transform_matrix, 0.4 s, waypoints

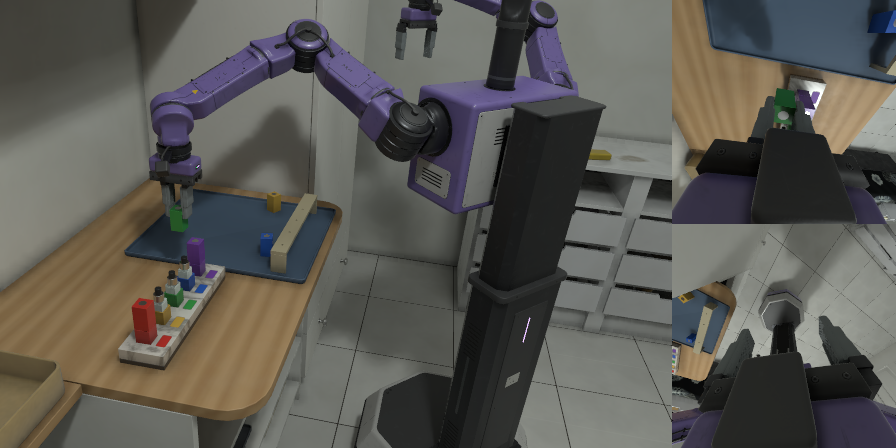R 464 -102 418, 0 0 -100, 0 -100 0, 94. L 287 660 160, 1 0 -100, -69 -72 0, 27. Base. Camera -778 986 704, 73 -51 -46, -54 -84 6
right matrix: 1.000 0.000 -0.001 0.464 0.000 -1.000 0.001 -0.102 -0.001 -0.001 -1.000 0.418; gripper: 0.094
left matrix: 0.721 -0.693 0.006 0.287 -0.693 -0.721 -0.001 0.660 0.005 -0.004 -1.000 0.160; gripper: 0.027
base: 0.000 0.000 0.000

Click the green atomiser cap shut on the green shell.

left matrix: 0.732 -0.682 0.000 0.149 -0.682 -0.732 -0.004 0.725 0.002 0.003 -1.000 0.173; gripper: 0.019
